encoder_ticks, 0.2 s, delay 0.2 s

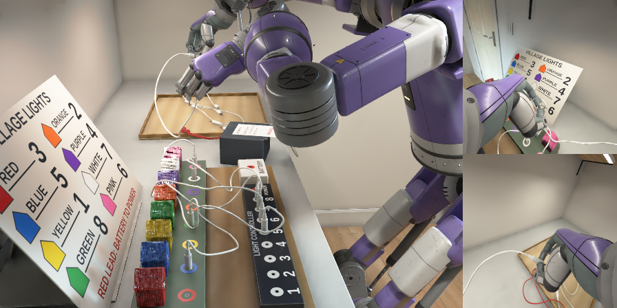R joints 125 59 -93 128 55 -100 132, 501 -233 237, 29 18 -94, 51 -86 0, 0, tips 17 36 105, 19 55 108, 7 44 63, -11 42 56. L joints 94 28 -74 129 19 -115 143, 513 37 227, 56 -38 -74, -58 -81 -2, 0, tips 20 -35 107, 19 -56 109, 7 -45 62, -10 -43 56. Torso joints 423. Base. Camera 464 893 465, -4 -92 -40, -100 5 -1
3467,2717,989,3510,2678,913,3549,0,17,36,105,19,55,108,7,44,63,-11,42,56,3120,2363,1211,3512,2269,740,3674,0,20,-35,107,19,-56,109,7,-45,62,-10,-43,56,423,0,0,2048

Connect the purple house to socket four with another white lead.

3385,2651,988,3585,2469,1071,3682,0,20,55,94,23,36,94,7,44,63,-11,42,56,3046,2448,1123,3510,2160,771,3743,0,20,-56,93,23,-34,93,7,-45,63,-10,-42,56,423,0,0,2048
